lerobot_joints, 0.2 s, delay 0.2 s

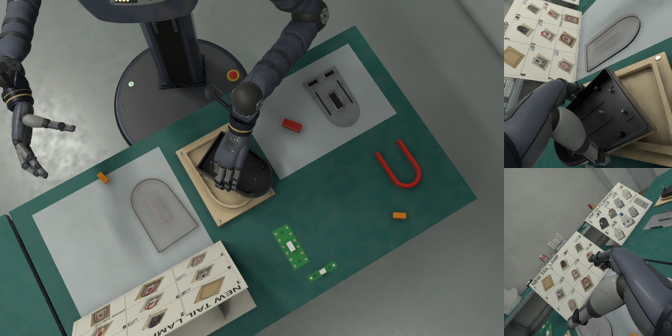R joints -33 14 18 137 68 -31 41, 410 -221 257, 54 83 -14, 84 -54 2, 96, tips 15 -12 123, 21 106 124, 4 106 125, -13 107 122, -28 104 102. L joints 0 33 -25 125 21 -68 -3, 429 172 73, 14 16 -98, -78 62 -1, 96, tips 16 17 121, 21 -112 122, 4 -109 124, -13 -108 121, -28 -102 104. Torso joints 725. Base. Camera 807 186 1426, -26 2 -97, 9 100 0
{"right_j1.pos": -32.7, "right_j2.pos": 14.4, "right_j3.pos": 18.0, "right_j4.pos": 136.7, "right_j5.pos": 67.6, "right_j6.pos": -30.7, "right_j7.pos": 41.3, "right_grip.pos": 100, "right_thumb_x.pos": 14.9, "right_thumb_y.pos": -12.0, "right_thumb_z.pos": 123.1, "right_index_x.pos": 21.1, "right_index_y.pos": 105.6, "right_index_z.pos": 124.2, "right_middle_x.pos": 3.9, "right_middle_y.pos": 106.3, "right_middle_z.pos": 125.3, "right_ring_x.pos": -12.5, "right_ring_y.pos": 106.7, "right_ring_z.pos": 121.6, "right_little_x.pos": -28.1, "right_little_y.pos": 104.4, "right_little_z.pos": 102.2, "left_j1.pos": -0.3, "left_j2.pos": 33.4, "left_j3.pos": -24.9, "left_j4.pos": 124.6, "left_j5.pos": 20.7, "left_j6.pos": -68.4, "left_j7.pos": -3.3, "left_grip.pos": 100, "left_thumb_x.pos": 15.7, "left_thumb_y.pos": 17.0, "left_thumb_z.pos": 120.6, "left_index_x.pos": 21.0, "left_index_y.pos": -111.8, "left_index_z.pos": 121.7, "left_middle_x.pos": 4.1, "left_middle_y.pos": -109.4, "left_middle_z.pos": 124.1, "left_ring_x.pos": -12.6, "left_ring_y.pos": -107.9, "left_ring_z.pos": 121.0, "left_little_x.pos": -28.3, "left_little_y.pos": -101.6, "left_little_z.pos": 103.8, "t1.pos": 724.7, "forward.pos": 0.0, "left.pos": 0.0, "turn_left.pos": 0.0}

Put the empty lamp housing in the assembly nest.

{"right_j1.pos": -32.7, "right_j2.pos": 14.4, "right_j3.pos": 18.0, "right_j4.pos": 136.7, "right_j5.pos": 67.6, "right_j6.pos": -30.7, "right_j7.pos": 41.3, "right_grip.pos": 100, "right_thumb_x.pos": 14.9, "right_thumb_y.pos": -12.0, "right_thumb_z.pos": 123.1, "right_index_x.pos": 21.1, "right_index_y.pos": 105.6, "right_index_z.pos": 124.3, "right_middle_x.pos": 3.9, "right_middle_y.pos": 106.3, "right_middle_z.pos": 125.3, "right_ring_x.pos": -12.6, "right_ring_y.pos": 106.7, "right_ring_z.pos": 121.6, "right_little_x.pos": -28.1, "right_little_y.pos": 104.3, "right_little_z.pos": 102.2, "left_j1.pos": 4.4, "left_j2.pos": 37.6, "left_j3.pos": -30.2, "left_j4.pos": 121.9, "left_j5.pos": 33.9, "left_j6.pos": -63.2, "left_j7.pos": -16.9, "left_grip.pos": 100, "left_thumb_x.pos": 12.9, "left_thumb_y.pos": 3.0, "left_thumb_z.pos": 123.6, "left_index_x.pos": 20.7, "left_index_y.pos": -95.9, "left_index_z.pos": 127.1, "left_middle_x.pos": 4.1, "left_middle_y.pos": -101.5, "left_middle_z.pos": 125.4, "left_ring_x.pos": -12.2, "left_ring_y.pos": -105.0, "left_ring_z.pos": 121.7, "left_little_x.pos": -28.3, "left_little_y.pos": -101.8, "left_little_z.pos": 104.1, "t1.pos": 724.7, "forward.pos": 0.3, "left.pos": 0.0, "turn_left.pos": 0.0}
